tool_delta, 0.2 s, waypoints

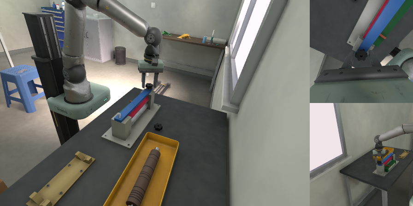R 5 340 703, 0 100 0, -97 0 -26, 47. Camera 1270, 5 53 85, 100 -10 0

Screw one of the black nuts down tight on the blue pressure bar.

R500500500500500454500
